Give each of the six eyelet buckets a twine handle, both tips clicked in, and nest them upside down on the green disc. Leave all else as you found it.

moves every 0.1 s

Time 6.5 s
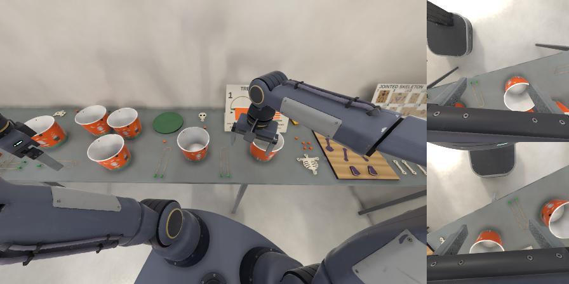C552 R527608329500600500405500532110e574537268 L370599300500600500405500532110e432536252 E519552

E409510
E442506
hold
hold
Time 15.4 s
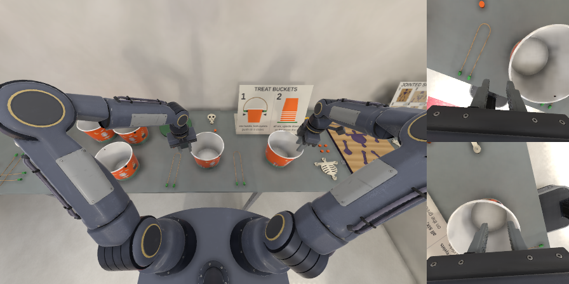C554 R602649349500600499477499403029e595547284 L472650342500600499595500532025e424546297 E500554

R499499499500481500500 L550502479500506500500
R499499499500480500500 L550502479500505499500
R499499499500480500500 L549502478500505499500
R499499499500481500500 L548502479500506500500
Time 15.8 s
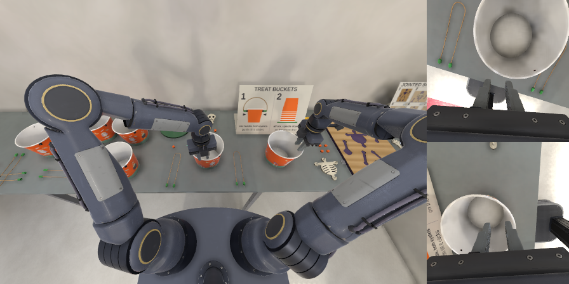C554 R601649349500600499505499400025e596548283 L492651333500600499597500524025e434546303 E500554

R499499499501481500500 L548504480501506500500
R499499499501480500500 L547509480500506499500
R499499499500480500500 L543516481500505499500
R499499499500481500500 L538524484500505499500
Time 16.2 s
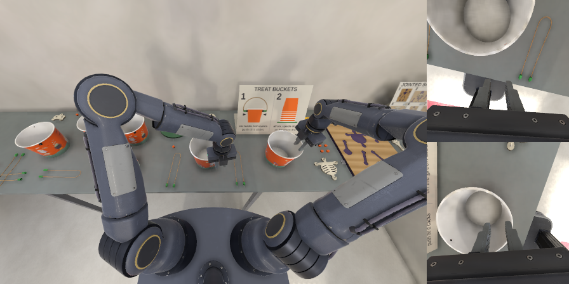C554 R601649349500600500533500405025e597548283 L511656326500600500599500516025e448549309 E500554

R499500499500481500500 L533532485500506500500
R498499499500481500500 L530537486500506500500
R498499499500480500500 L529541486501506499500
R498499499500480500500 L528542488501505499500
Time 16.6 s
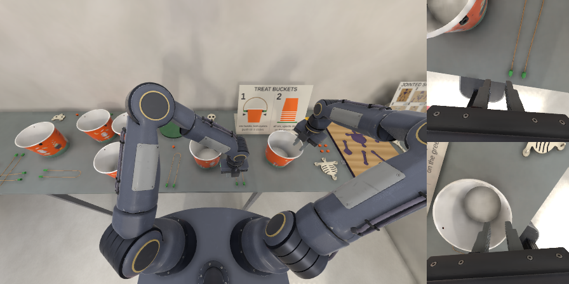C554 R601649349500600500558500418025e598549282 L524672320500600500600500508025e465558316 E500554

R498499499500480500500 L529542487500505499500
R499499499500482500500 L527539488500505500500
R499499499500489500500 L517525492
R499499499500496500500 L506509496
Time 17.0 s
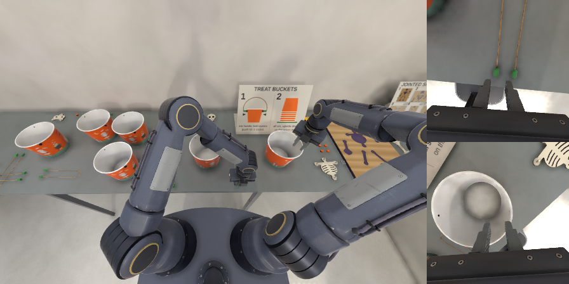C554 R601649349500600500573500432025e599549282 L533685317499600500600501503025e480568319 E500554

L499500499
L498499499
hold
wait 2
L498499500
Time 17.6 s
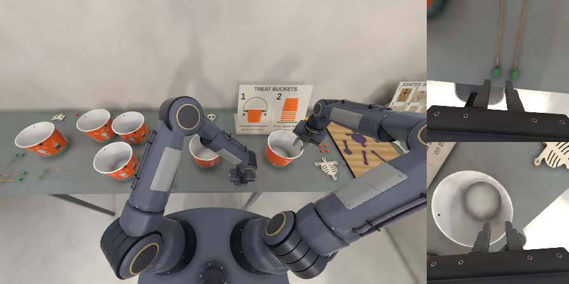C554 R601649349500600500573500432025e599549282 L533685317500600500600500503025e480568319 E500554

hold
hold
hold
R499499499500492500500 L498509506500501499500
